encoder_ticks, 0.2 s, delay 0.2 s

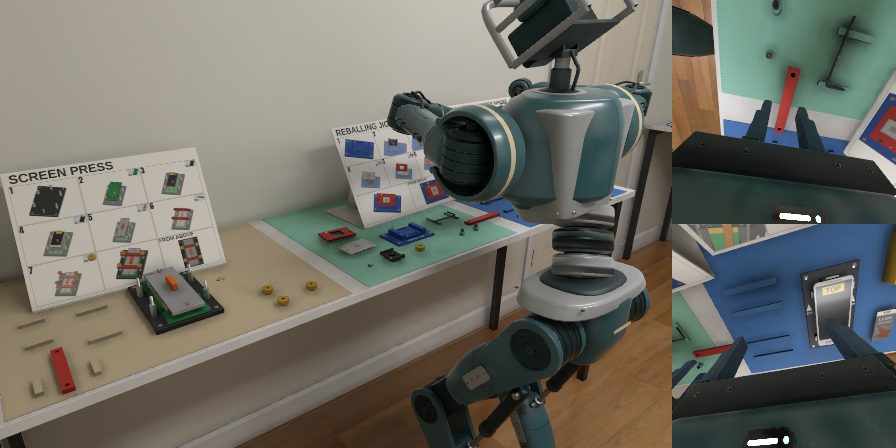R joints 96 77 -92 102 -87 94 -155, 417 -418 139, -1 1 -100, 0 -100 -1, 110. L joints 96 -18 -103 79 -81 77 4, 332 -177 73, 0 1 -100, 100 -2 0, 34. Torso joints 345. Base. Camera -575 960 564, 76 -53 -37, -58 -82 -2
3135,2924,1006,3206,1053,3115,282,110,3138,1844,880,2942,1122,2928,2093,34,345,0,0,2048

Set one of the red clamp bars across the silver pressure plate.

3135,2924,1006,3206,1053,3115,282,110,3123,1843,864,2941,1109,2912,2095,34,345,0,0,2048
